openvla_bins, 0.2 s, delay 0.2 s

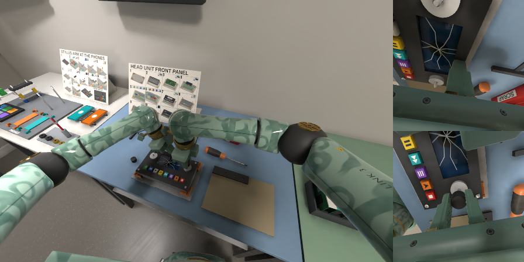R -38 123 551, 0 69 72, 35 -68 65, 23. L -96 102 615, 41 73 55, 35 -68 64, 0. Base. Camera 569, 0 -69 -72

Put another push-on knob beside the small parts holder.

128 128 128 128 128 128 1 128 128 128 128 128 128 0 128 128 128
